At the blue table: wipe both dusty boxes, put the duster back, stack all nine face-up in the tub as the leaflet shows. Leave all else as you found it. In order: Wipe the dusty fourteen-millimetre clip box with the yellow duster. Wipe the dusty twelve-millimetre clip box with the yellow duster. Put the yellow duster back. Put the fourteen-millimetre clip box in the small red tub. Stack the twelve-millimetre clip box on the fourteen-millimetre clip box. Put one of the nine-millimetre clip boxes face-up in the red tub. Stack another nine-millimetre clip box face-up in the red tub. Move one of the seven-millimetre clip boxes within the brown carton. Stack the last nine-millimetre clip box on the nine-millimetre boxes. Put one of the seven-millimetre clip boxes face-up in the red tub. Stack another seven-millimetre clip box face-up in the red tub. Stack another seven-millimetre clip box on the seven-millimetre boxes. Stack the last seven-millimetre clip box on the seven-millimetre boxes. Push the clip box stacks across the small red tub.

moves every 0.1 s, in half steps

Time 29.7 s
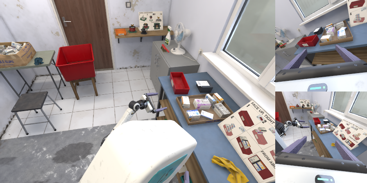C543 R564648286528542586594505466128e556681186 L551704439580534550542528414128e458712349

hold
B500500502
B500500507
B500500514
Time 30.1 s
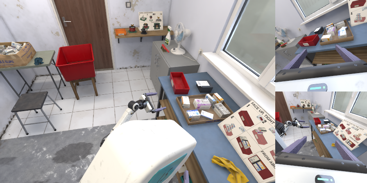C543 R564648287527542586595505468128e557681187 L548704440579534551544528415128e457712349

B500500520
L498500500 B500500527
B500500534
B500500540
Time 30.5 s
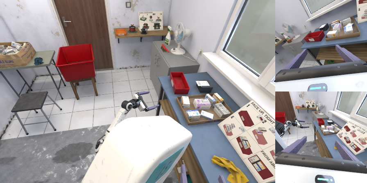C543 R562648295519542589597505477128e563681193 L532704445574534558551528419128e451712346

R500500502 B500500545
L498500502 B500500551
B500500556
B500500561
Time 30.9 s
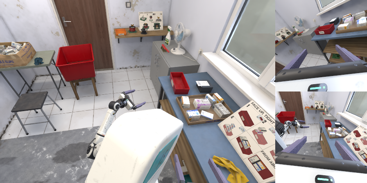C543 R558648306506542590599505490128e574681207 L507704451565534568562528427128e439712341

B500500565
B500500569
B500500573
B500500576
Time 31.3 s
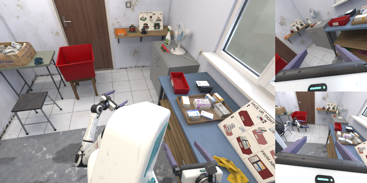C543 R549648321487542590599505512128e586681228 L468704452549534580576528442128e426712330

R498500500 B500500578
L498500500 B500500580
B500500581
B500500581
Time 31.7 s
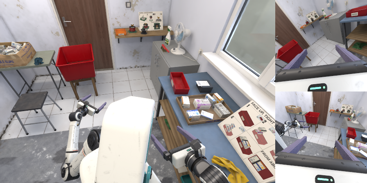C543 R532648337463542582592505539128e594681255 L418704441525534591589528465128e413712314

B500500582
B500500582
B500500581
B500500579
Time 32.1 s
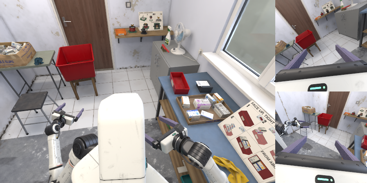C543 R514648348443542570579505561128e594681283 L378704419501534594595528489128e404712295

B500500577
B500500574
B500500571
L502500500 B500500567
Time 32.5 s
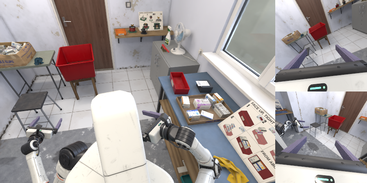C543 R496648353429542556563505577128e588681309 L347704391480534592595528511128e401712276

B500500563
B500500559
B500500554
L500500502 B500500548
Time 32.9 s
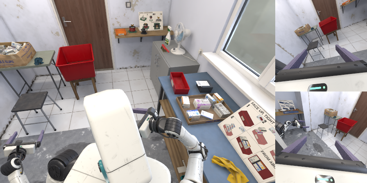C543 R481648354420543542549505587128e580681328 L328704365464534587592528527128e402712261

R502500500 B500500543
B500500537
B500500530
B500500524
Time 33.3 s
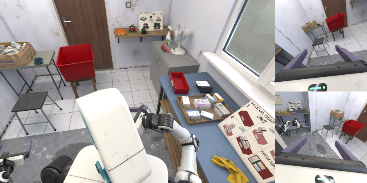C543 R473648353416542533539505592128e572681339 L319704348455534582589528537128e403712251

L500500502 B500500518
R502500500 L502500504 B500500511
hold
L500500500 B506500505
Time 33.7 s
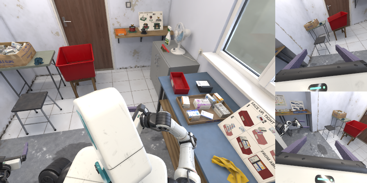C543 R470648353415542531536505593128e570681342 L317704344452534581587528540128e404712249

B516500511
B527500520
L500502502 B536501528
R498500502 B545502535
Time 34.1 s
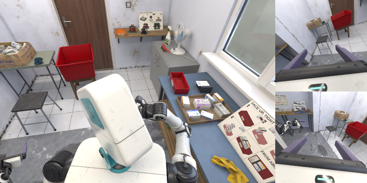C543 R466648365413542525530505595128e567681357 L314704345447534578584528546128e407712255

B553502540
B559502544
L500500500 B562503547
B564503549
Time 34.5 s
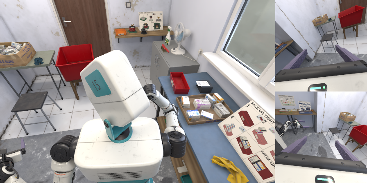C543 R455648389410542512516505599128e557681394 L307704347436534569577528557128e412712270

B565503550
B563503549
B560503546
B555502541
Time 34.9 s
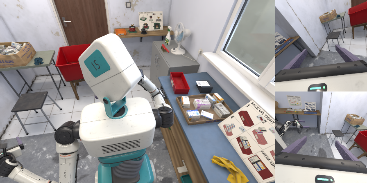C543 R440648411409543499501505600128e539681432 L300704348427534559568528568128e415712288

B548502536
B539501531
B530501524
L500498500 B520500515
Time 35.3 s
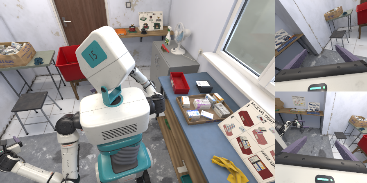C543 R430648422410543491493505600128e525681455 L296704348422534553562528573128e415712299

R502500500 L500498502 B509500507
hold
hold
hold
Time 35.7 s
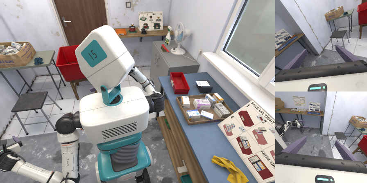C543 R429648424410542490492505600128e523681457 L295704348422534552561528574128e415712301

hold
R500500500
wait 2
B500500499
B501500496
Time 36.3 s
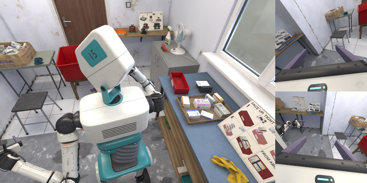C543 R429648424410542491492505600128e524681457 L295704349422534552561528574128e415712301

B504500490
B507500483
B510500477
L500500502 B512500471
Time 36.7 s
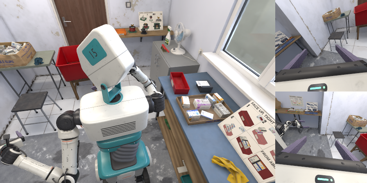C543 R431648429410542495497505600128e528681457 L294704360424534556565528571128e412712307

B514499465
B516499459
R502500502 L500498502 B519499454
L500500502 B521499449
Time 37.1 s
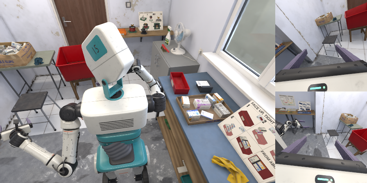C543 R439648441410542506509505599128e538681457 L294704390432534565573528562128e404712322

B523499444
B524499439
B526499435
L500500502 B528498432
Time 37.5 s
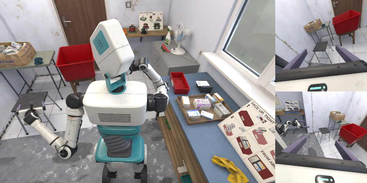C543 R451648455412542521525505597128e554681454 L300704428443534575582528550128e397712347

B529498428
B530498425
B531498423
B532498421
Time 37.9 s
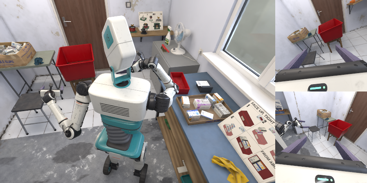C543 R475648472420542543549505587128e572681447 L322704486464534587592528527128e394712379

R502500500 B533497419
B533497418
L502498500 B533497417
B533498417
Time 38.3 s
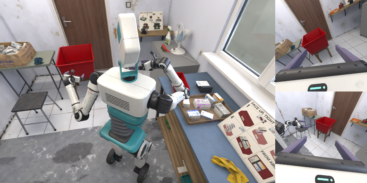C543 R499648482431542559567505574128e589681434 L352704529484534593596528506128e400712413

B534498418
B533498419
B532497420
B531497422
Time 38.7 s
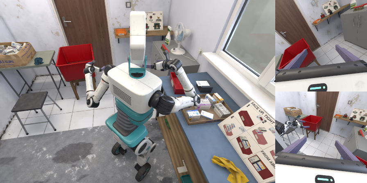C543 R531648487451542576585505552128e603681417 L404704574511534593594528479128e414712445

B531498424
B530498427
B528498430
B526499434
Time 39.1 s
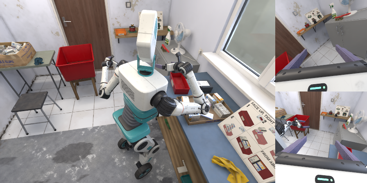C543 R557648484470542585595505531128e611681400 L453704597532534588586528458128e434712470

L498500498 B525499438
B523499443
B521499447
L498498498 B520499452
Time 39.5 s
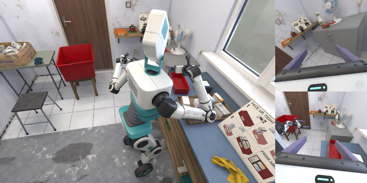C543 R577648478486542589599505513128e615681385 L495704608548534581577528443128e453712485

B518499457
R500500502 B515499463
B512500469
R498500500 L498500500 B510500475
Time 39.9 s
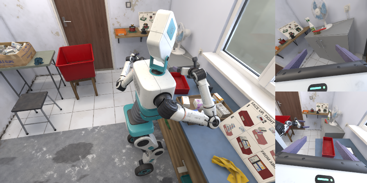C543 R589648472496542591600505502128e616681375 L523704610557534575570528434128e467712494

L498500500 B507500481
B505500488
R498500500 L496500500 B503500494
hold
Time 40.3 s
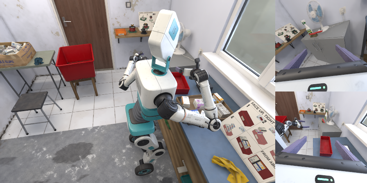C543 R593648469500542591600505497128e616681372 L532704611560534573567528431128e472712496

hold
hold
hold
hold
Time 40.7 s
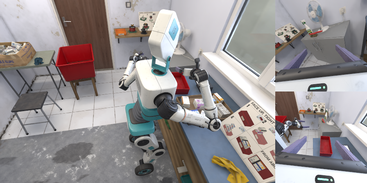C543 R593648469500542591600505497128e616681372 L532704611560534572567528431128e472712496

L500500500 B500500495
B500500485
B500500478
B500500482
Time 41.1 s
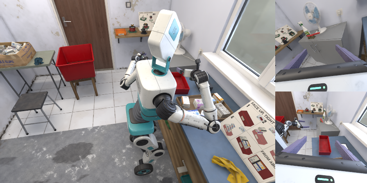C543 R594648466504542590600505493128e613681368 L540704610563534570564528428128e474712498

hold
hold
hold
hold
hold
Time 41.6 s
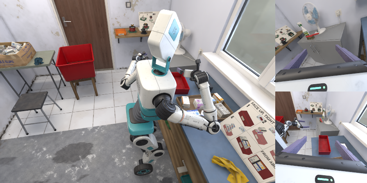C543 R595648465505542590600505492128e612681367 L541704610564534569563528428128e475712499

R505506488496498498497 L514498495498500502500
R511516469490496496495 L532498490496500504500
R519530445482492495500 L555496481494502506500
R528540425476490493500 L575494474490504508500
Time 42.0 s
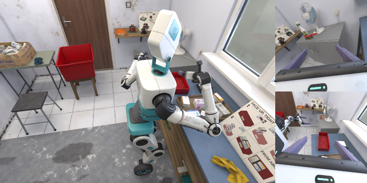C543 R597652459503549587600502495123e612681361 L548703608563538568562528427128e477713502

R532546412472488491497 L587492472488504511500
R532548408469486489494e487494443 L593492469488502511500
R534548406469486489500e483484433 L593492469488502511500
R534548406469488489500e478470417 L591492470488504511500
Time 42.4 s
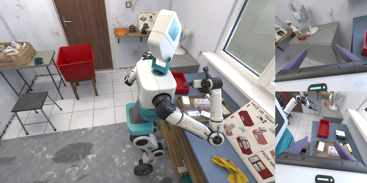C543 R604662439499566575600495506117e608679346 L568702601561548563559526423128e484714516

R534546406469488489500e471456407 L591492468488504511500
R536546406468486492495e468448411 L593492467488504511500
R535546404468488492500e464450424 L593492469488504511500
R535546404469488489500e463460436 L593492469488504511500
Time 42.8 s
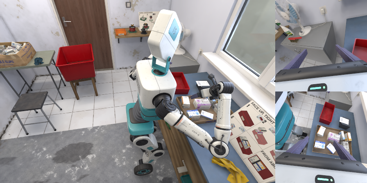C543 R612672417498582557598490517112e601669326 L589700594558558557555524420128e497710535

R535544404469486489500e463462444 L591492468488504511500
R535544404469488489495e464460452 L591492468488504511500
R535544404469488489500e460460452 L588492466488506509500
R535544404469488489497e468472467 L582490460486506509500
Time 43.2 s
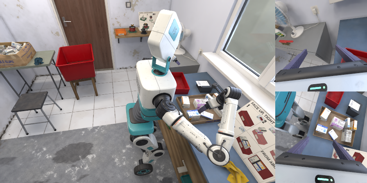C543 R620683396500593537595488530107e592661315 L609698587554567550551521417128e514699552

R535542404469488489500e471480473 L565490443485506511500e557424557
R537542404469488489500e471482475 L544490424485508513500e537406556
R537540402469488489500e473488479 L524490409483508515500e536414542
R537542404469486489495 L513492399479508515500e545434526
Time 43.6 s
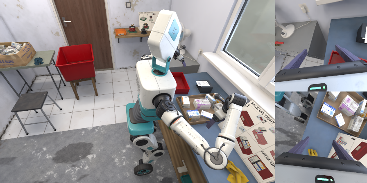C543 R628692374505599515590489542104e585658309 L619696572548578541546517413128e525681563

R537542404469486489500 L511492393479510515500e555454513
R537540404469488489497 L511492391479510515500e564470503
R537538404469488489500 L511490391479510515500e572478495
R537538406469488489500 L511490391479510515500e576480488
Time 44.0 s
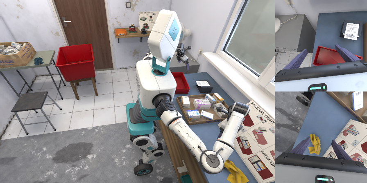C543 R635700355511599496585493552096e579658305 L621694552541587529541510409128e539673564

R538538408469488489500 L509490393479510515500e571478487
R534534416473488489500 L507490404481510515500e561474487
R525524439480492491500 L507492428487508511500e544476490
R516514461486496495500 L504494454490504506500e528480493
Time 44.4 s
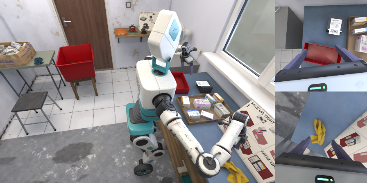C543 R643708335520595475580499560096e574658302 L623692530531594514534502406128e552668562

R509506484 L503498478e508490500
L502500494
R500500500
hold
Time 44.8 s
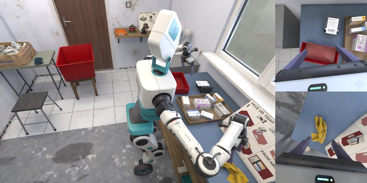C543 R644709332521594473579500561096e574658302 L623692527530595511534500406128e554666561

R500502500500498500500
R500512498
R500526492
R503548484
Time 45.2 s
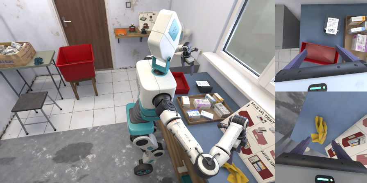C543 R644712332521594473579500562096e573658302 L623692527530595511534500406128e553666561

R507566480
R509574478
R511572479
R511562481
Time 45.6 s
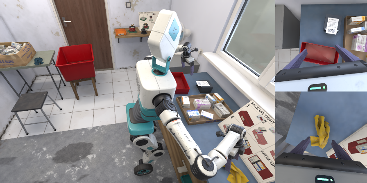C543 R646728327521594473579501562096e571660301 L623692527530595511534500406128e553666561

R511550485
R508534492
R506518496
R502508498
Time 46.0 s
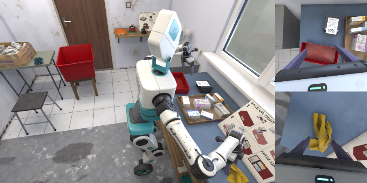C543 R648736324521594473579500562096e572662302 L623692527530595511534500406128e553666561

hold
hold
R500498500500500500460
R500498500500500500460
R500500500500500500460
R500500500
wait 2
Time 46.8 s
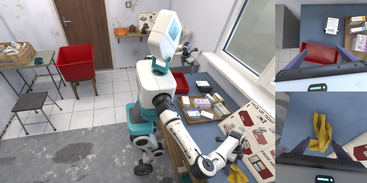C543 R648736324521594473579500562096e572662302 L623692527530595511534500406128e553666561

hold
hold
R500500500500500500460
R500500500500500500460
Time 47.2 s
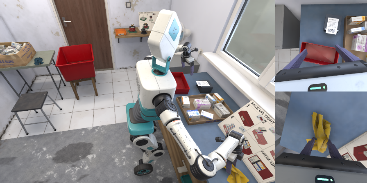C543 R648736324521594473579500562056e572662302 L623692527530595511534500406128e553666561

R500500500500500500460
R500500500500500500460
R500500500500500500460
R500500500500500500490
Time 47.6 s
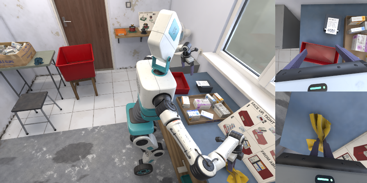C543 R648736324521594473579500562016e572662302 L623692527530595511534500406128e553666561

R500500500500500500492
R500500500500500500492
R500500500500500500492
R500500500500500500495
